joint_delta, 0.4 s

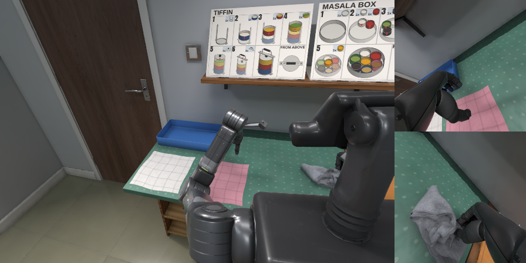R joints 68 63 -68 107 54 -60 39, 534 -291 816, 0 0 -100, 99 15 0, 0, tips 15 38 125, 24 50 126, 4 48 125, -12 47 122, -28 49 110. L joints 57 18 -25 108 23 -111 31, 550 158 932, 0 0 -100, -100 0 0, 60, tips 15 -9 124, 21 -84 126, 4 -84 125, -12 -85 122, -28 -87 109. Torso joints 215. Base. Camera -196 194 1509, 82 15 -55, 14 -99 -7

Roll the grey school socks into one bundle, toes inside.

R542496516444648515284500t503527488i495484493m500493496r500500500l500500500 L500500500500500500500499t500500500i500500500m500500500l500500500 B500500500
